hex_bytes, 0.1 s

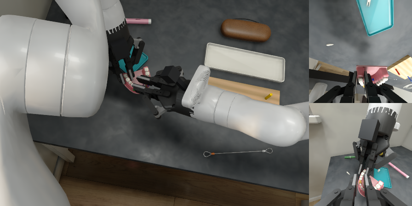R 31 626 259, -79 46 41, 46 -2 89, 15. L -16 654 302, 25 89 -39, 89 -5 45, 15. Camera 794, 8 94 33, 100 -9 0

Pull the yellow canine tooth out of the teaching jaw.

7DF7F882E800800800E138007FF800800800800FFF
